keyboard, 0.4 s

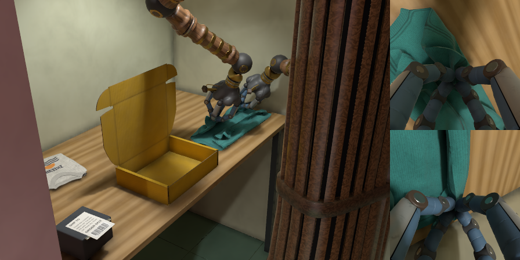R 221 786 1918, -50 79 34, -6 -43 90, 5, tips 0 -13 175, 11 2 174, 2 12 174, -12 -1 174. L 79 753 1694, -35 91 24, -84 -41 35, 7, tips 0 14 174, 12 -1 173, 2 -13 173, -12 0 174. Base. Camera 829, 0 43 90, 100 1 0

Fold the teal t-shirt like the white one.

R> d6 f4 s3 i3 j3 x5 L> d10 f16 s7 i2 j2 x7
